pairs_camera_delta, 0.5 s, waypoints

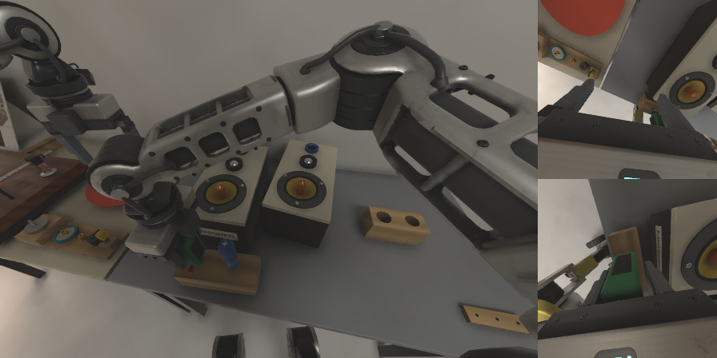R -162 134 358, 0 70 71, 14 -70 70, 60. L -336 -51 390, 0 71 71, 100 -6 6, 110. Base. Head -5 45. Camera 1254, 0 -71 -71

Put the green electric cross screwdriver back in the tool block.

R: position x=+0 y=-60 z=-60 rotation rx=+0.0 ry=+0.0 rz=+0.0 | L: position x=+0 y=+0 z=+0 | base forward=+0 left=+0 turn_left=+0.0 | head pan=-0.1 tilt=-0.1
